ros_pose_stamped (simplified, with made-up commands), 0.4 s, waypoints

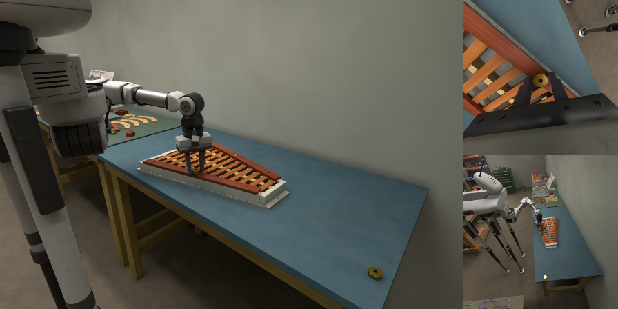R 565 -13 69, 0 0 -100, -92 39 0, 35. Base. Camera 37 -654 468, 69 62 -39, 67 -75 -1
pose: {position: {x: 0.5654, y: -0.0127, z: 0.0688}, orientation: {x: 0.554, y: -0.832, z: 0.000, w: 0.000}}
gripper: {position: 0.0347}
base: {forward: 0.0000, left: 0.0000, turn_left: 0.000}

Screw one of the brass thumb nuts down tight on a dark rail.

pose: {position: {x: 0.5654, y: -0.0127, z: 0.0688}, orientation: {x: 0.869, y: -0.495, z: 0.001, w: 0.000}}
base: {forward: 0.0001, left: 0.0000, turn_left: 0.000}
